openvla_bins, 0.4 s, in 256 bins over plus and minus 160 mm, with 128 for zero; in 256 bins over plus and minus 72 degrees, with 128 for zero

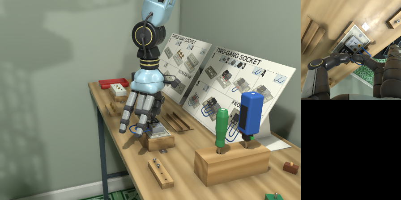R -2 63 922, 1 94 35, -51 31 -80, 5, tips 0 -16 158, 30 112 167, 0 13 160, -30 110 168. Camera 459, 0 -94 -35

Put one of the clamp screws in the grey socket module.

131 126 98 128 128 128 16 128 128 128 128 133 124 128 128 128 128 136 122
